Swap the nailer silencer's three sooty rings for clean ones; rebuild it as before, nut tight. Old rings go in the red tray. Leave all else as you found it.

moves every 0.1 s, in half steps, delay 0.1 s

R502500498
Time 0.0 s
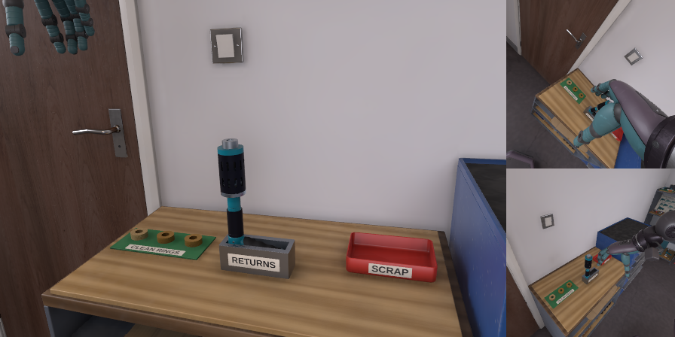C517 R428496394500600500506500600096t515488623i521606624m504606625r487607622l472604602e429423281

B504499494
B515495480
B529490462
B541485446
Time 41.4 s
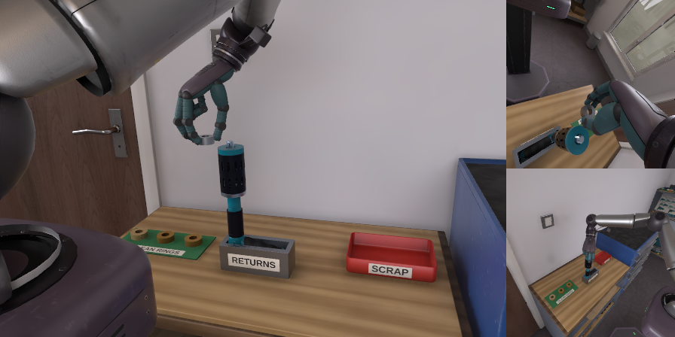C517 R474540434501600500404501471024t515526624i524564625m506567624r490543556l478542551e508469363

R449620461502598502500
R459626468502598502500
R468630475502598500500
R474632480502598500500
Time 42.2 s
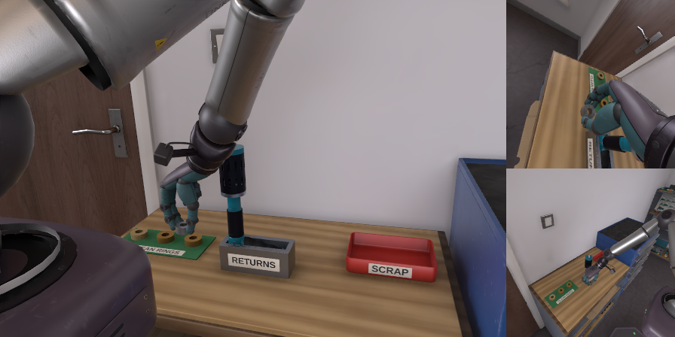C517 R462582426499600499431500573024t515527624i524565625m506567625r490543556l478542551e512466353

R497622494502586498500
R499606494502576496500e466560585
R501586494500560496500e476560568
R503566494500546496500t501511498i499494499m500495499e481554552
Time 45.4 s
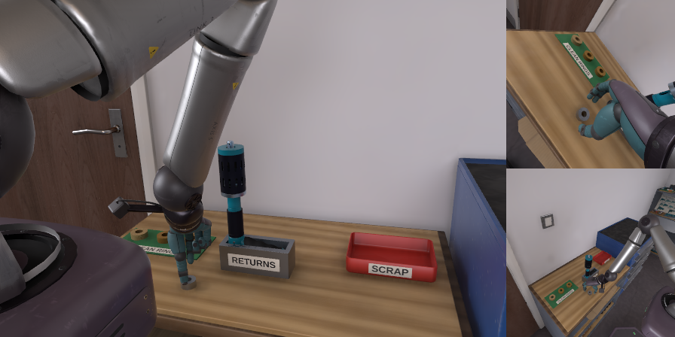C517 R462597425498600500494499600063t515508624i523586626m507586625r490540566l478539559e500469370

R506366501501528508500t500499500e443376439
R506364503501528508500e430376431
R508364503501528508500e414378426
R510364505503528510500e399384420
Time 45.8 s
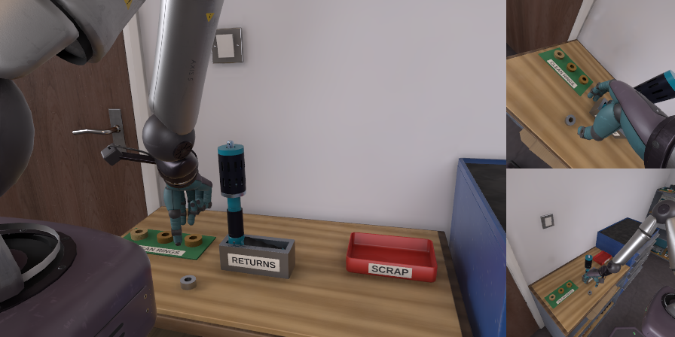C517 R463578426494600502508499600065t515507624i523586626m507587625r490540566l478539559e493453362

R513366507503528510500e385392419
R515374507501526508500e374408426
R519384510501526508500e365424435
R521392512501522508500
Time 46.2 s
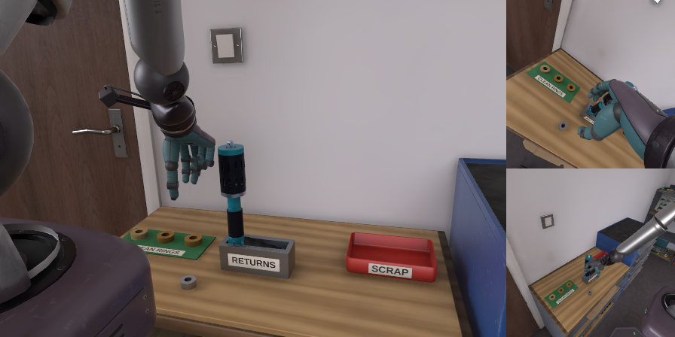C517 R465557427490599504523499597065t515507624i523586626m507587625r490540566l478539559e476435349

R523400516503522508500
R525404516503520506500
R536404523501522506500e410482470
R553402531501524506500e436490480
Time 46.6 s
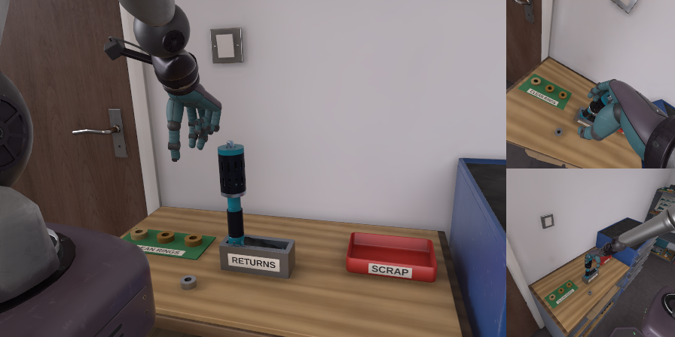C517 R468541430486599507535499594065t515507624i523586626m507587625r490540566l478539559e455427342

R574422543501526508500
R589454554501526508500
R585496554501520506500
R572532545
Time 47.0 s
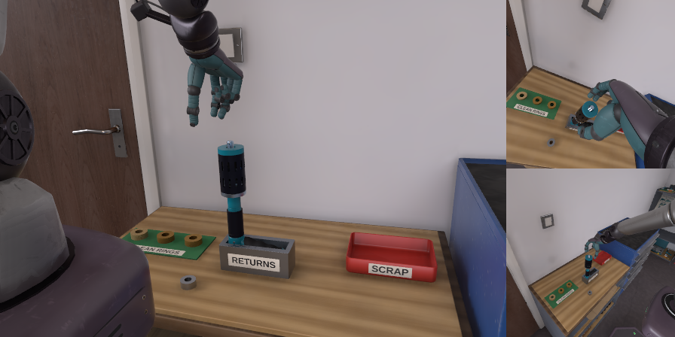C517 R481529439482598510549500587065t515507624i523586626m507587625r490540566l478539559e448427344

R546552528
R525556512
R510542503502502500500
R502524498
